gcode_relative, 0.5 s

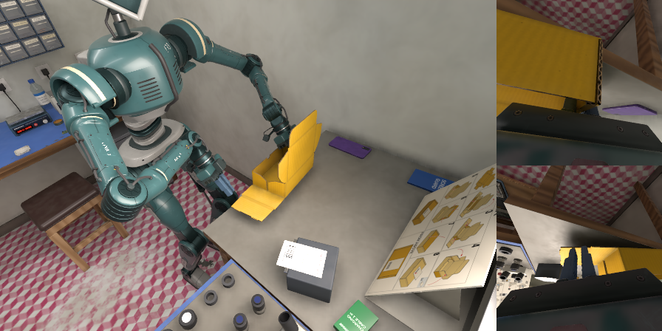R 355 -80 72, 56 -1 -83, -24 95 -18, 9. L 499 212 31, 60 -17 -78, 12 99 -12, 9. Base. Camera 792 -579 729, -43 63 -65, 87 47 -12

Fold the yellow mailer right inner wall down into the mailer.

T1 G91 G1 X-16.7 Y-16.1 Z-36.1 A8.6 B-8.1 C-16.3 S0.4
T2 G91 G1 X-0.1 Y0.3 Z0.0 A-0.4 B-0.3 C0.0 S0.0
